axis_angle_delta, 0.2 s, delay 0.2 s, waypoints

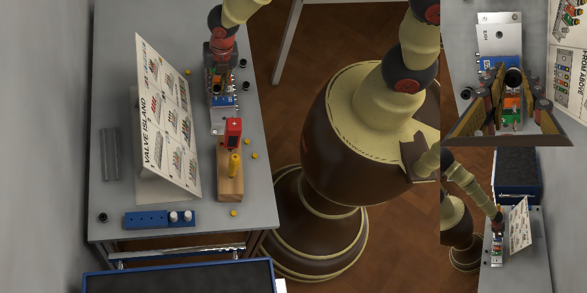R 465 -165 142, 0 1 -100, 100 1 0, 22. Base. Camera 616 617 1280, -11 -45 -89, -99 10 7

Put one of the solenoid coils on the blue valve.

position: -0.2 0.0 -0.1; rotation: -0.58 -0.82 -0.01 0.3; gripper: 1.6
base: 0.0 0.0 0.0
